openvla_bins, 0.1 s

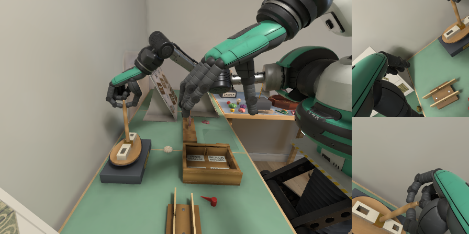R -164 -28 526, -9 91 41, -100 -10 -2, 0, tips 14 35 107, 23 56 108, 6 44 73, -10 41 65, -22 40 58. L 77 -17 294, -3 91 41, 100 4 -2, 96, tips 15 12 123, 21 -106 124, 4 -106 125, -13 -107 122, -28 -104 102. Camera 406, 3 -91 -41

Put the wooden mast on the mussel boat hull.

128 128 128 128 128 128 0 129 128 128 128 128 128 128 128 128 128 128 128 128 128 128 128 128 128 128 128 128 255 128 128 128 128 128 128 128 128 128 128 128 128 128 128 128
